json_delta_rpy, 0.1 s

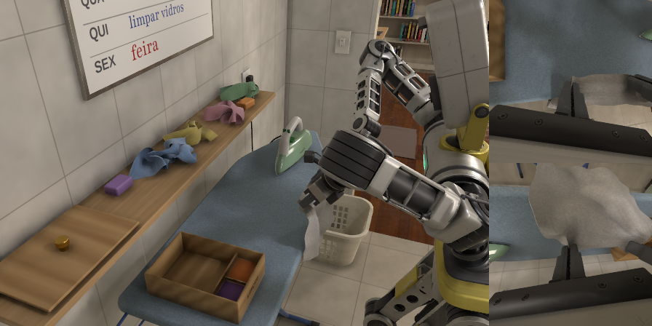R 379 -72 1013, 57 15 -81, -25 97 0, 2. L 387 48 1013, 55 -21 -81, -36 -93 0, 2. Base. Camera 236 941 1653, 30 -81 -50, -94 -33 -2

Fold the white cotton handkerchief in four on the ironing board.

{"right": {"position": {"x": 1.0, "y": -0.6, "z": -7.1}, "grip": 0.05}, "left": {"position": {"x": 2.0, "y": -0.6, "z": -8.2}, "grip": 0.00}}
